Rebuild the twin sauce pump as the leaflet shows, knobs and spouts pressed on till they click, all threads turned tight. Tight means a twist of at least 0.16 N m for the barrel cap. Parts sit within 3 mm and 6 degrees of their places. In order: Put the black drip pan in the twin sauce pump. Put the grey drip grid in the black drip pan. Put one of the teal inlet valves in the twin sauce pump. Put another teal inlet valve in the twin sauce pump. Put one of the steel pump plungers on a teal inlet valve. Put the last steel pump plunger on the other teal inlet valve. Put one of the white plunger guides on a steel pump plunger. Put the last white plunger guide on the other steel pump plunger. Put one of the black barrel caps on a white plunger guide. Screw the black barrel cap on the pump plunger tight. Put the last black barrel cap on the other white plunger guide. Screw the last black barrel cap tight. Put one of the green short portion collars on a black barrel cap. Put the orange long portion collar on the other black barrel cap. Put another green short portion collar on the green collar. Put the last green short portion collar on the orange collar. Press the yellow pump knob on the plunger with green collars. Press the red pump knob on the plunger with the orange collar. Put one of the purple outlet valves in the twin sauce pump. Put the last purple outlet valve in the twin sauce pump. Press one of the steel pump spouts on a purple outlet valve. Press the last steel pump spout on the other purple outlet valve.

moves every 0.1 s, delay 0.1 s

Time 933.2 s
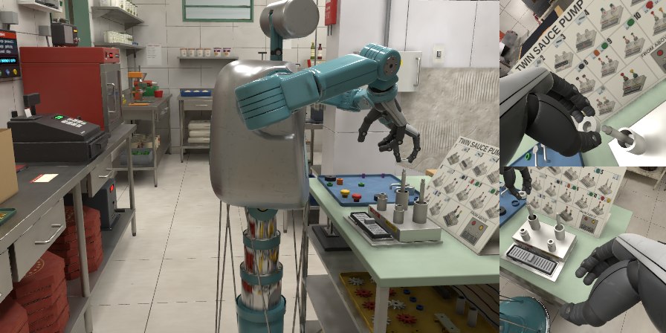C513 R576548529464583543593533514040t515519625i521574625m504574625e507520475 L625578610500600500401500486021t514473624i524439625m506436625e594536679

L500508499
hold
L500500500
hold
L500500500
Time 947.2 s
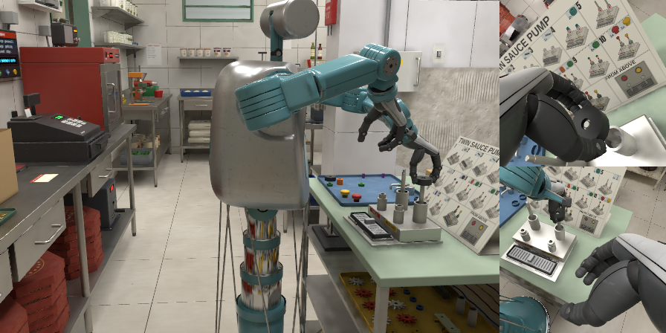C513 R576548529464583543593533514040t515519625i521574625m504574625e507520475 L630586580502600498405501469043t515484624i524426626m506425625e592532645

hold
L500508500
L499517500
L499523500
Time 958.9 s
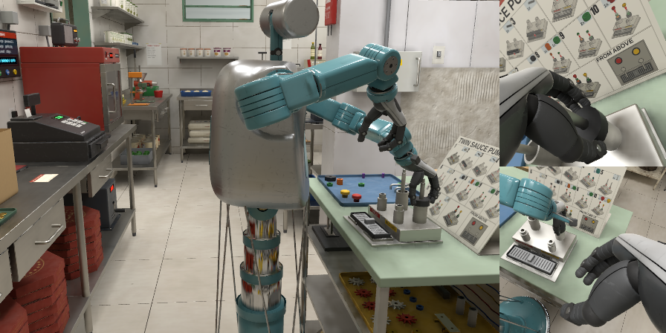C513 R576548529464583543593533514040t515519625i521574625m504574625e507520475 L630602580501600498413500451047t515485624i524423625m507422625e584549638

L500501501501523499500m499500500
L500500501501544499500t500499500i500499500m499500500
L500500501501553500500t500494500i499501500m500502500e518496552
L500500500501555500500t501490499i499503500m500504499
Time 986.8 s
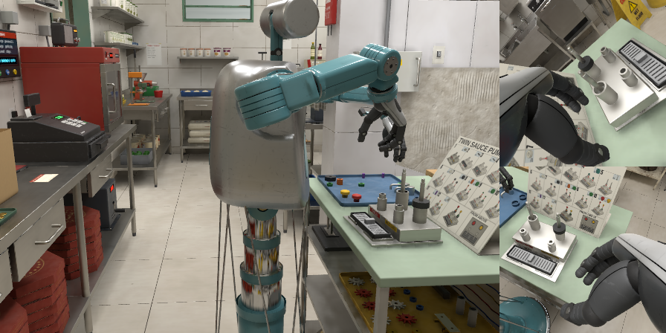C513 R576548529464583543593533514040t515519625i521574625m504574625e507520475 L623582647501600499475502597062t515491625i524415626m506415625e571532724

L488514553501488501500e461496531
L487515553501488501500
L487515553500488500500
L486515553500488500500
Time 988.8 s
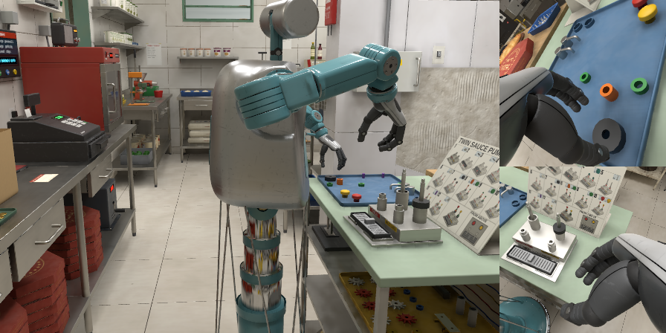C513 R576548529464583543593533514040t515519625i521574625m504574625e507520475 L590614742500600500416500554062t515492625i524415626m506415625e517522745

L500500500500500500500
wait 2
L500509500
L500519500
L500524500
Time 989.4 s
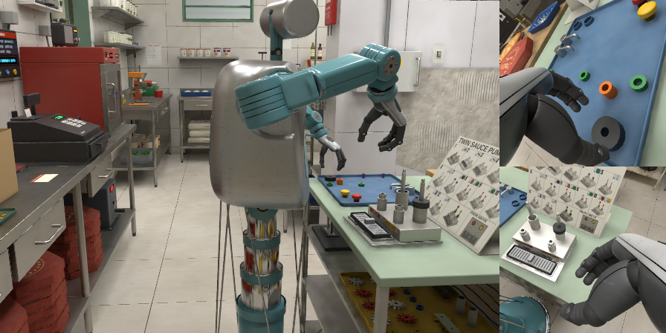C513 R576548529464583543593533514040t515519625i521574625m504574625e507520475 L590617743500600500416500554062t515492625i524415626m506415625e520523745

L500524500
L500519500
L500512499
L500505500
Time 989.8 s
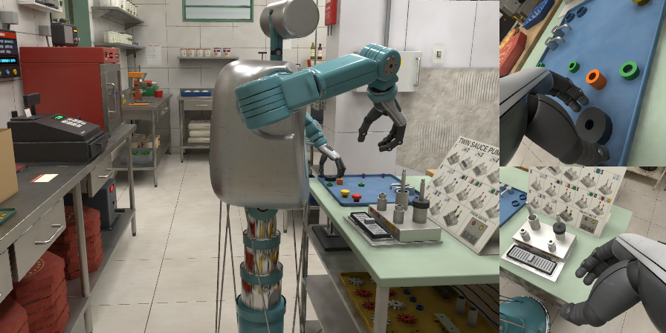C513 R576548529464583543593533514040t515519625i521574625m504574625e507520475 L590626743500600500416500554062t515492625i524415626m506415625e525526745

hold
hold
Lt500497500i500502500m500503500
Lt500495500i500504500m500505500
Li500504500m500505500
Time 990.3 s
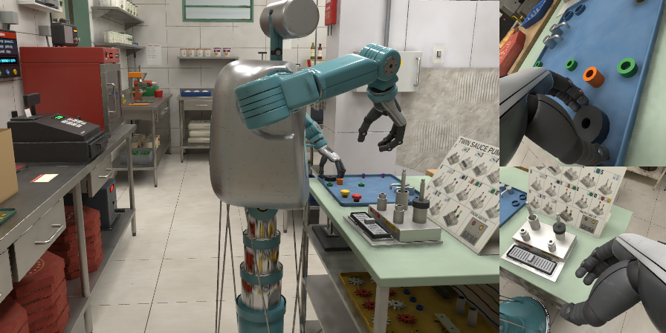C513 R576548529464583543593533514040t515519625i521574625m504574625e507520475 L590627743500600500416500554057t515489625i523416626m506417625e525527745

Lt500496500i500505500m500505500
Lt500496500i500505500m500505500
Lt500496500i500505500m500505500
Lt500496500i500505500m500505500
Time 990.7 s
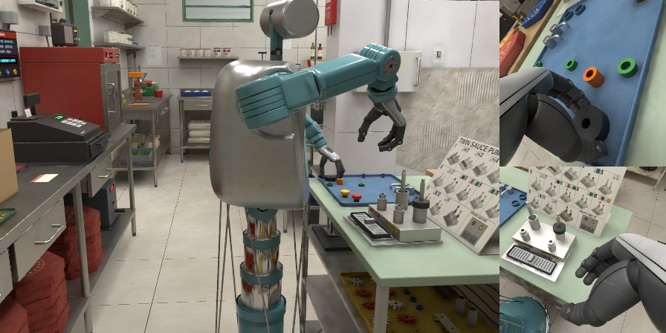C513 R576548529464583543593533514040t515519625i521574625m504574625e507520475 L590627743500600500416500554048t515485625i523422626m506423625e525527745

Lt500501500i500505500m500501500
Li500502500
Lt500495499m500502499
Lt500490499i500502499m500504499
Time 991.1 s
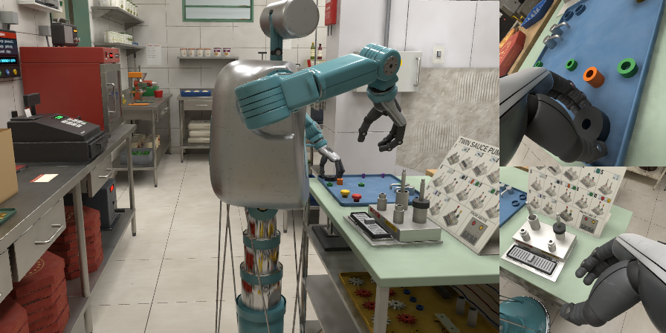C513 R576548529464583543593533514040t515519625i521574625m504574625e507520475 L590627743500600500416500554046t515486624i524425626m506424625e525527745

Lt501487498i500504499m500506498
Lt501489499
Lt501489499i499506500m500507499
Li499506499m500506499
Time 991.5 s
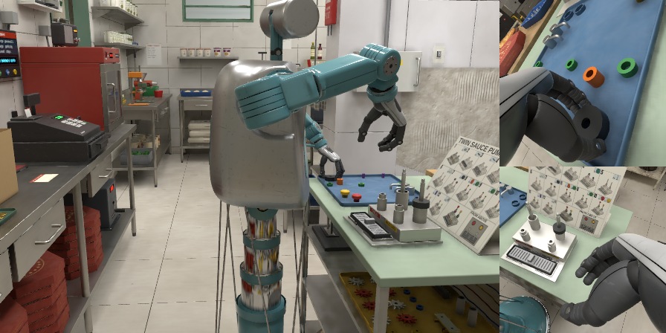C513 R576548529464583543593533514040t515519625i521574625m504574625e507520475 L590627743500600500416500554044t516484624i524425625m506425625e525527745

hold
hold
L500491499
L502480496
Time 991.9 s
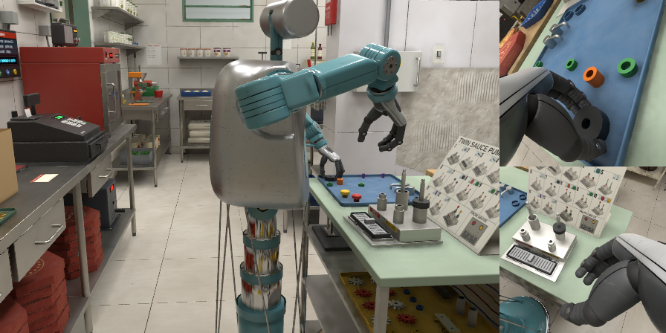C513 R576548529464583543593533514040t515519625i521574625m504574625e507520475 L590625742500600500416500554044t515484624i524426625m506425625e524526745

L508472485500499500500
L515468472
L519469463500498500500
L521473458
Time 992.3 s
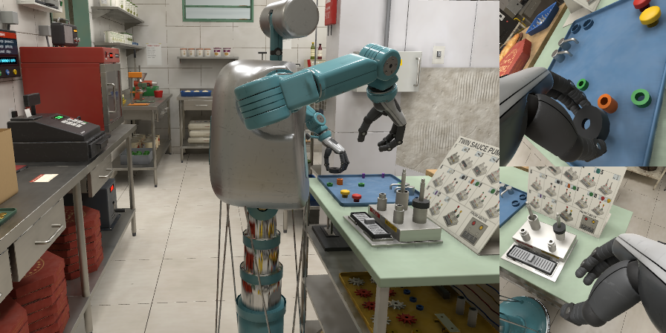C513 R576548529464583543593533514040t515519625i521574625m504574625e507520475 L595613732500600500415500553044t515484624i524426625m506425625e519522745

L522477455499498500500
L522479454499498500500
L521480453499498500500
L520481452500498500500
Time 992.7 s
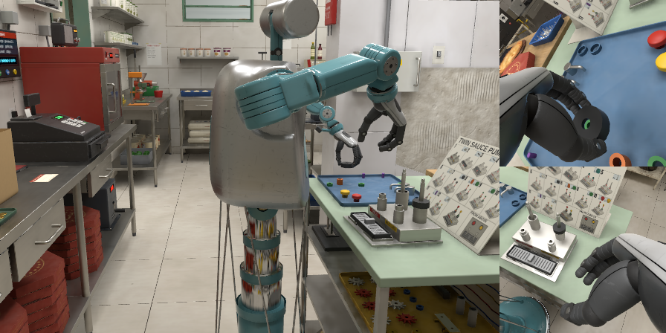C513 R576548529464583543593533514040t515519625i521574625m504574625e507520475 L604603712500600500414500551044t515484624i524426625m506425625e524523745

L519482452500497500500
L519482451
L518483451500498500500
L517483450500497500500e536507492
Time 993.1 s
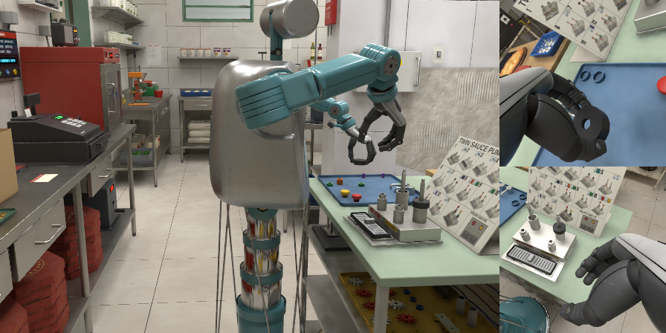C513 R576548529464583543593533514040t515519625i521574625m504574625e507520475 L612596691500600500412500548044t515484624i524426625m506425625e535528743

L515484449e539506489
L514484449499498499500e539509486
L512485449499498500500
L512485449500498500500
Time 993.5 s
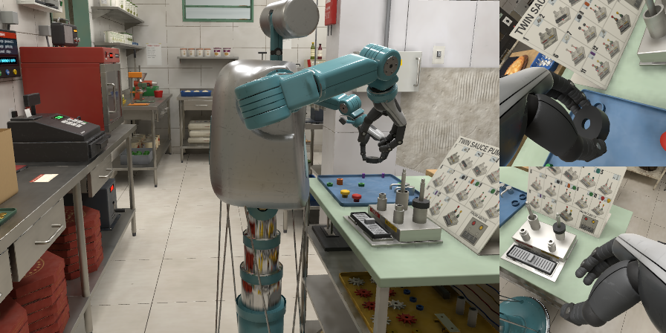C513 R576548529464583543593533514040t515519625i521574625m504574625e507520475 L619589670500600500411500545044t515484624i524426625m506425625e552531738

L511484448500498500500
L510484447500498500500
L508486447500498500500e543502465
L507486447500498499500
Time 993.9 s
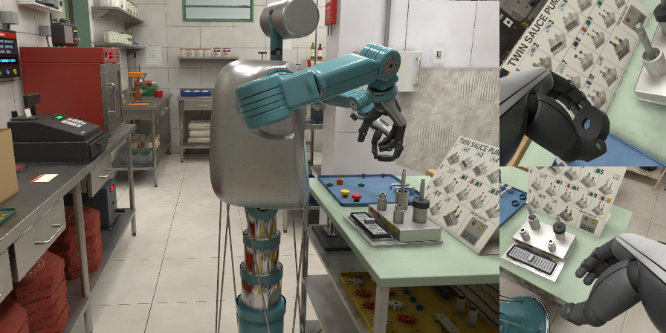C513 R576548529464583543593533514040t515519625i521574625m504574625e507520475 L623582647500600500409500542044t515484624i524426625m506425625e571534725

L506487447500498499500
L505488447500498500500
L504489448500498500500
L503490450500498500500e526496454
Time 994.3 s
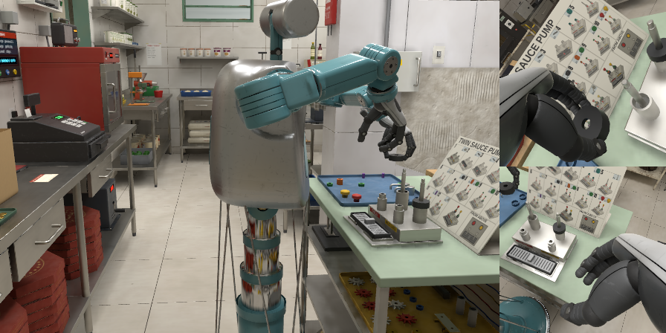C513 R576548529464583543593533514040t515519625i521574625m504574625e507519475 L625577624500600500408500539044t515484624i524426625m506425625e586534706

L501495457e519497461
L500501467499499499500e512500469
L500507482499499499500
L500510494
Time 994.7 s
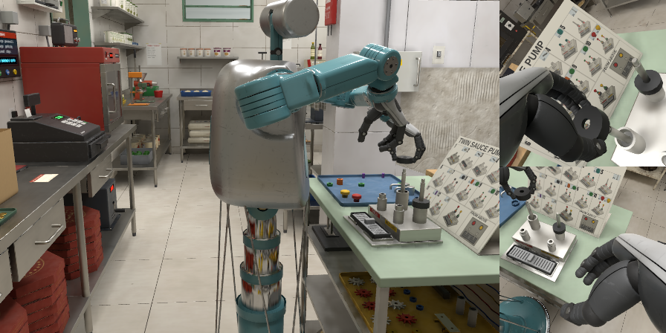C513 R576548529464583543593533514040t515519625i521574625m504574625e507519475 L626577610500600500407500538044t515484624i524426625m506425625e591534692

L500508499
hold
hold
hold
hold
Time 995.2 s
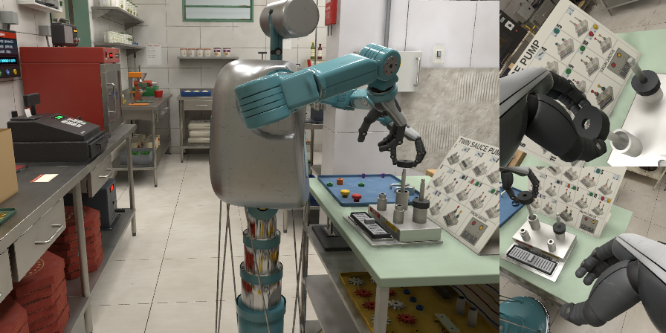C513 R576548529464583543593533514040t515519625i521574625m504574625e507519475 L626579610501600500407501537044t515484624i524426625m506425625e591535692

L500501501502500500500
L500503500503500500500
L500504499
L500505500501500500500
L500506501
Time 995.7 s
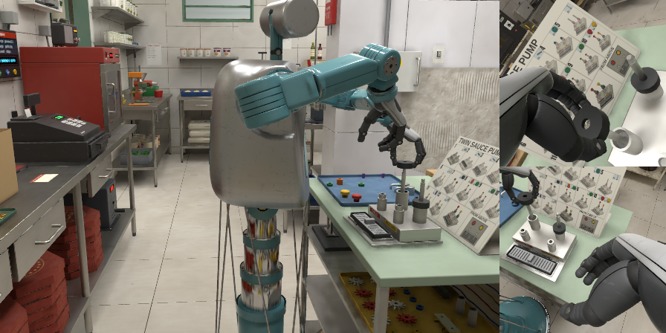C513 R576548529464583543593533514040t515519625i521574625m504574625e507519475 L626580610501600502407500538044t515484624i524426625m506425625e592536691

L499505500
L500505500
L500505500
L500505500
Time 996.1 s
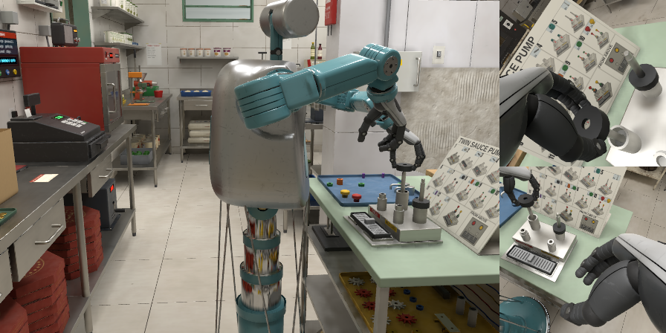C513 R576548529464583543593533514040t515519625i521574625m504574625e507519475 L625583610500600503407499538044t515484624i524426625m506425625e591537691

L500504500
L500505500
L500505500
hold
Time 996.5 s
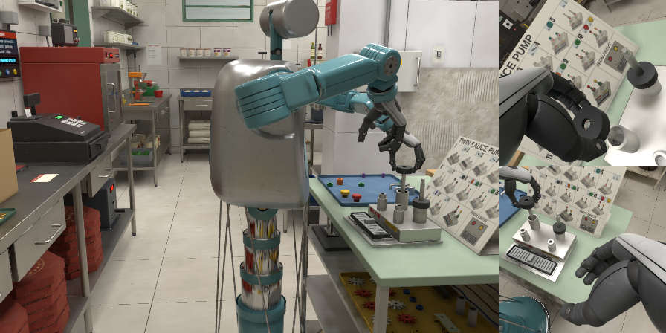C513 R576548529464583543593533514040t515519625i521574625m504574625e507519475 L625585610501600503407500538044t515484624i524426625m506425625e591538691

hold
hold
L500509500
L500518500i500504499
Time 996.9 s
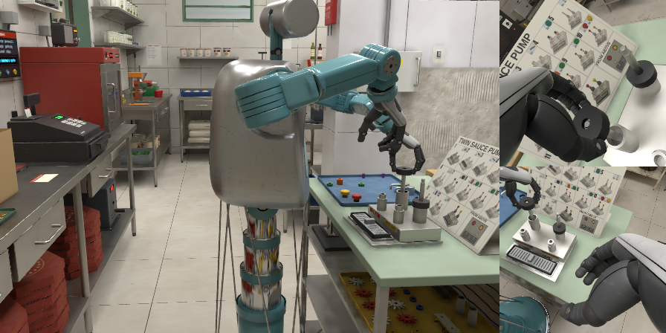C513 R576548529464583543593533514040t515519625i521574625m504574625e507519475 L625587610501600503407500537044t515484624i524426625m506425625e591539691

L500524500
L500525500
L500523500
L500519500e499507498
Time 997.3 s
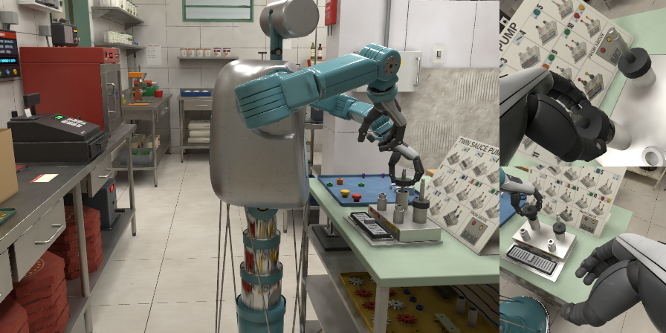C513 R576548529464583543593533514040t515519625i521574625m504574625e507519475 L625597610500600503407499537044t516484624i524425625m506425625e589545691

L500513500
L500509500
hold
hold
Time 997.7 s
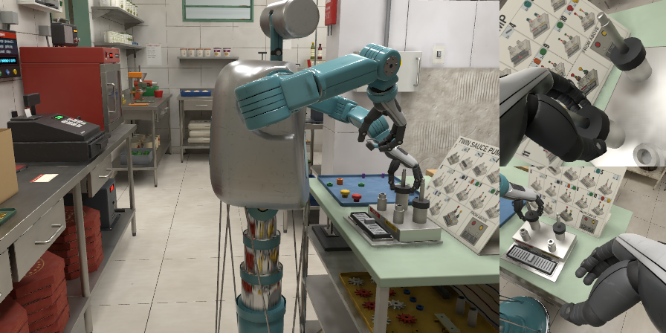C513 R576548529464583543593533514040t515519625i521574625m504574625e507520475 L625601610501600503407500538044t516484624i524425625m506425625e589546690

hold
L500501500500519501500
L500501500501539502500
L499501500500546501500
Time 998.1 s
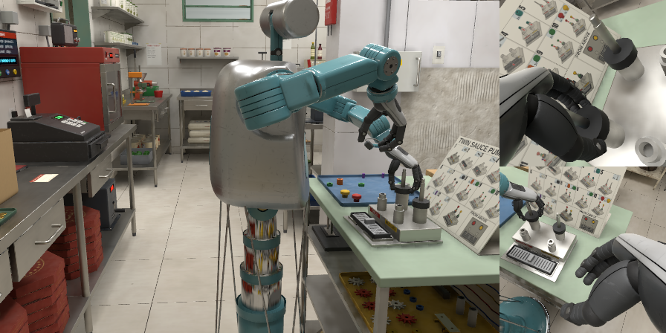C513 R576548529464583543593533514040t515519625i521574625m504574625e507520475 L625601610500600503421498561044t516484625i524425625m506425625e589543694

L499501500500546501500e503476508
L500501500500543502500
L500500500500539502500
L500500500500539501500
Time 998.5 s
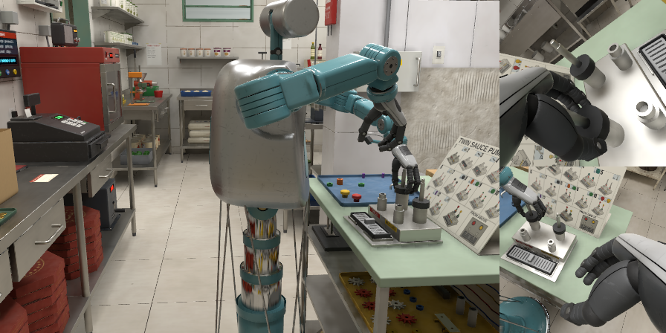C513 R576548529464583543593533514040t515519625i521574625m504574625e507519475 L625601610500600503472497596044t516484625i524425625m506425625e590536695

L500501500500541501500
L500500500500543501500
L500500500501546501500
L501500500501548501500t499493499i500503500m500504499
